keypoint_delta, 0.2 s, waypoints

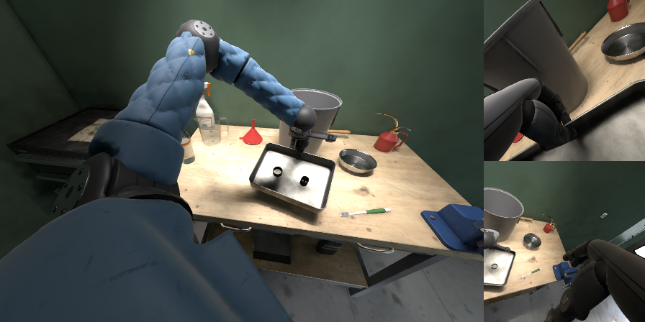R 225 -37 144, 0 100 0, 81 0 59, 96, tips 17 -13 122, 29 106 124, 6 107 125, -18 107 121. L 223 391 501, 1 100 3, -40 3 -91, 0, tips 18 -30 124, 23 -43 113, 6 -46 114, -13 -47 115. Camera 510, 0 65 76, 100 0 0

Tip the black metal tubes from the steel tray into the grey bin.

R500500499500500501500500501 L498445499502500504503499503t504476492i499509493m500504499r500500500
